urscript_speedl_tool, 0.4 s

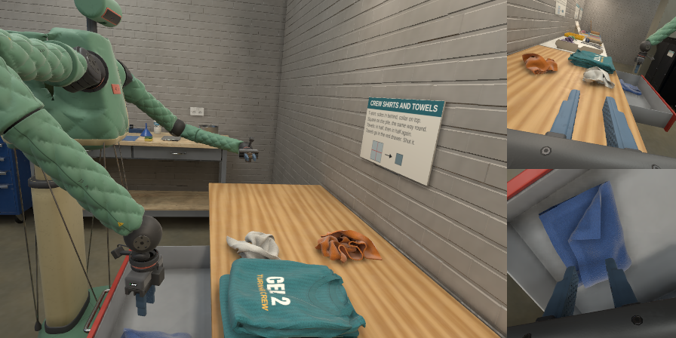R -244 554 683, -1 100 6, 14 -6 99, 35. L 11 358 1645, 17 7 -98, -98 0 -17, 30. Base. Camera 1387, 2 24 97, 100 -7 0

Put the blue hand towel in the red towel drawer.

speedl(in_tool([0.012, 0.041, 0.078, 0.08, -0.03, 0.70]), a=5) # right
rq_move(181) # right
speedl(in_tool([0.000, 0.000, 0.000, 0.00, 0.00, 0.00]), a=5) # left
rq_move(186) # left
set_base([0.000, 0.000, 0.000])
